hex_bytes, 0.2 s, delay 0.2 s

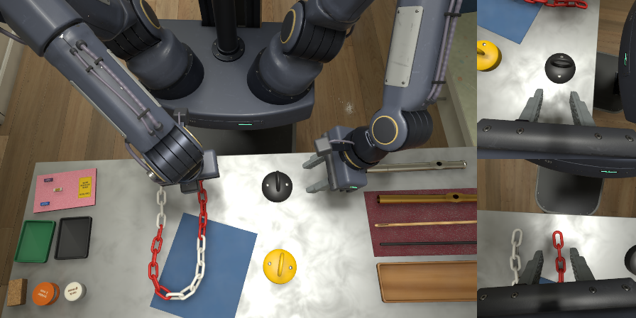R -127 686 250, -3 98 20, 99 0 15, 42. L 115 672 238, -47 88 -3, -7 0 100, 42. Camera 1547, -5 92 38, 100 5 0

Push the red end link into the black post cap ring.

8008008008008008009E98008008008008008009E9
